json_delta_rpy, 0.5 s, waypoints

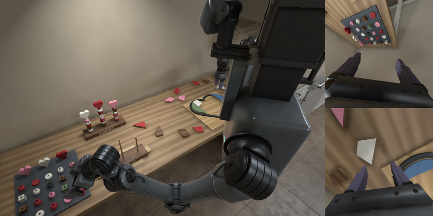R 111 -810 60, 0 1 -100, -49 87 1, 62. L 578 332 298, 70 11 -71, -27 95 -12, 94. Base. Camera 178 566 903, 22 -74 -64, -96 -28 -1

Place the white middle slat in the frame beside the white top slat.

{"right": {"position": {"x": -27.2, "y": -49.5, "z": -15.1}, "rotation": {"roll": -0.5, "pitch": 0.0, "yaw": -22.8}}, "base": {"forward": 0.0, "left": -0.1, "turn_left": 0.0}}
